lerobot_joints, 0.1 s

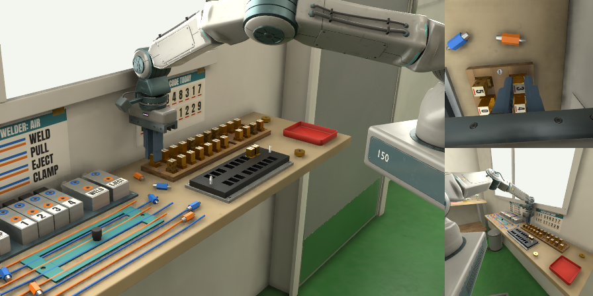R joints 19 75 -49 67 56 62 80, 536 -440 802, 0 0 -100, 48 -88 0, 15. Torso joints 547. Base. Camera 930 763 1329, -40 -84 -37, -91 42 3
{"j1.pos": 19.3, "j2.pos": 74.6, "j3.pos": -48.7, "j4.pos": 66.6, "j5.pos": 55.8, "j6.pos": 61.5, "j7.pos": 80.2, "grip.pos": 14, "t1.pos": 546.9, "forward.pos": 0.0, "left.pos": 0.0, "turn_left.pos": 0.0}

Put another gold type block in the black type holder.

{"j1.pos": 18.8, "j2.pos": 72.6, "j3.pos": -49.3, "j4.pos": 67.9, "j5.pos": 54.9, "j6.pos": 62.5, "j7.pos": 80.0, "grip.pos": 0, "t1.pos": 546.9, "forward.pos": 0.0, "left.pos": 0.0, "turn_left.pos": 0.0}
